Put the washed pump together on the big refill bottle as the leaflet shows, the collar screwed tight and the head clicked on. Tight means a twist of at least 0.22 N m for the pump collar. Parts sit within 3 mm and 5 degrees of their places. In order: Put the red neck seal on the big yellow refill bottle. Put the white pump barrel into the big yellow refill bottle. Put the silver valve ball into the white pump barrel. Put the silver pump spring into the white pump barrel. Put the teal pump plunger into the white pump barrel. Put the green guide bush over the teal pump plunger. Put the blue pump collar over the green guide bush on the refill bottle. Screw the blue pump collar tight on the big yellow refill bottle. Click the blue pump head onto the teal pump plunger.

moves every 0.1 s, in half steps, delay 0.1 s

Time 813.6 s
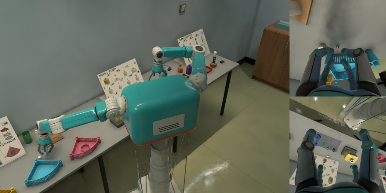C537 R517756638500600500407500464126t500427623i572500623m500572623r428500623e587713654 L325839537493597478583518552029t500521623i521500623m500478623r479500623e374746509

L499530492t500499499i498500499m500502499r502500499
L498512496498500501500t500498499i496500499m500503499r503500499
Lt500501501i503500501m500498501r498500501
hold
hold
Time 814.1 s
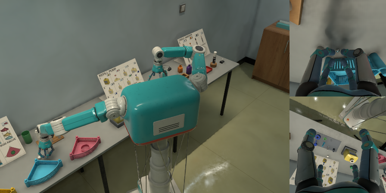C537 R517756638500600500407500464126t500427623i572500623m500572623r428500623e586713654 L324843537492597477583519552026t500520623i519500622m500480622r481500622e375750511

L501498497i501500501m500499501r499500501
L501502497m500500501
L501506497
L499506498
L498504496t500499500i499500500m500501500r501500500
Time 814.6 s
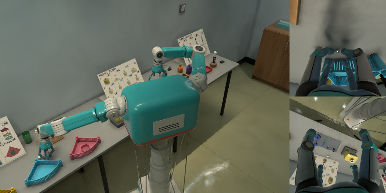C537 R517756638500600500407500464126t500427623i572500623m500572623r428500623e586713654 L324845536493597477583519552027t500520623i520500623m500480623r480500623e375751511

L498504496
L500506496m500501500
L501506497
L500506496
L500506496
